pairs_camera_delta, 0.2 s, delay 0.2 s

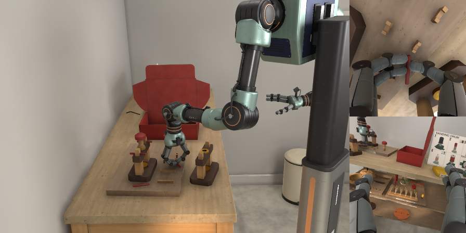R 514 -61 1789, -99 13 -3, -10 -55 83, 126, tips 0 -75 146, 12 74 147, -12 74 147. L 6 199 1452, 5 94 35, 91 -19 37, 2, tips 0 11 129, 12 -8 130, -12 -8 130. Base. Camera 727, -5 -94 -35

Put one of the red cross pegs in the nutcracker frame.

R: position x=+0 y=+0 z=+0 rotation rx=+0.1 ry=+0.0 rz=+0.0 index index_x=+0 index_y=+0 index_z=+0 middle middle_x=+0 middle_y=+0 middle_z=+0 | L: position x=-1 y=-14 z=-6 rotation rx=+0.0 ry=+0.0 rz=+0.0 grip=-2 thumb thumb_x=+0 thumb_y=-4 thumb_z=-2 index index_x=+0 index_y=+3 index_z=-1 middle middle_x=+0 middle_y=+3 middle_z=-1 | base forward=+0 left=+0 turn_left=+0.0
